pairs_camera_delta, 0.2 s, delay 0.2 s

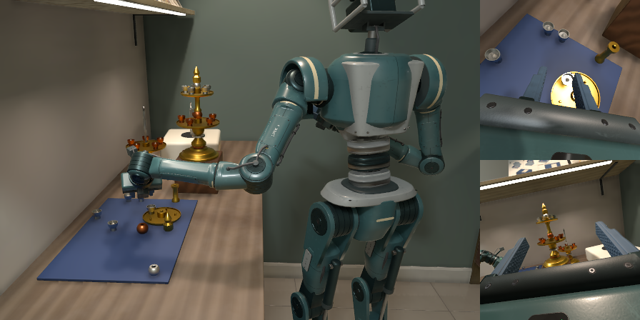R 226 -198 1478, -91 -41 4, 18 -31 93, 110. L -301 101 1234, -21 41 89, 96 -9 27, 43. Base. Camera 577, 0 -95 -31

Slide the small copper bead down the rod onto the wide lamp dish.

R: position x=+0 y=+0 z=+0 | L: position x=+15 y=+51 z=-70 rotation rx=-0.3 ry=-1.5 rz=-0.6 | base forward=+0 left=+0 turn_left=+0.0
